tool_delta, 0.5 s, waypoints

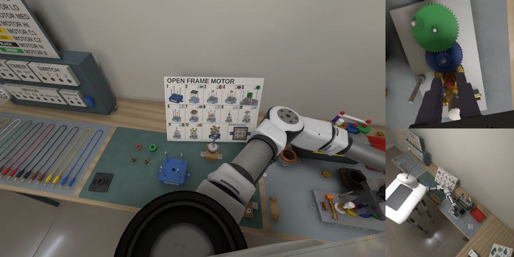R 559 595 125, 0 100 -1, -16 -1 -99, 19. Base. Head -9 52. Camera 665, 0 79 61, 100 0 0

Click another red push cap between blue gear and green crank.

R446479440500500512500 B500500500 E500500
